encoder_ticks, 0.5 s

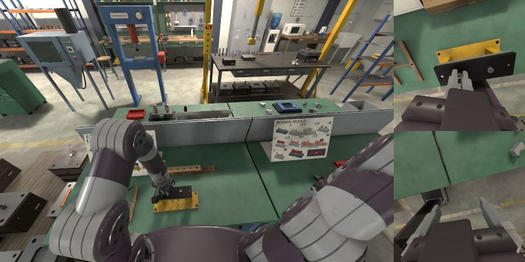R joints 60 12 24 103 0 41 -60, 239 -500 258, 0 0 -100, 0 -100 0, 94. L joints -9 13 37 118 1 11 -10, 327 146 150, 1 0 -100, -31 -95 0, 12. Torso joints 827. Base. Camera 24 -3 858, 72 -1 -69, -2 -100 0
2732,2187,2316,3225,2047,2513,1364,94,1947,2191,2473,3395,2056,2175,1933,12,827,0,0,2048

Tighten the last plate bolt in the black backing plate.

2732,2187,2316,3224,2048,2513,1364,94,1949,2189,2479,3390,2062,2177,1168,0,827,0,0,2048
